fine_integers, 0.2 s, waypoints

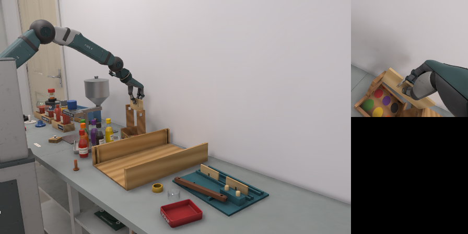R 155 -687 221, 8 -1 -100, 1 -100 1, 1, tips 15 37 124, 24 53 125, 6 53 125. Base. Camera -1273 -26 555, 81 -52 -26, -54 -84 0
15496,-68748,22080,31272,93,1251,99,1533,3743,12391,2355,5338,12525,629,5345,12519,0,0,0

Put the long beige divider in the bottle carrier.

15373,-68814,20965,31220,-178,1369,0,1725,5281,11841,2177,4551,12220,560,4567,12126,-22,0,3
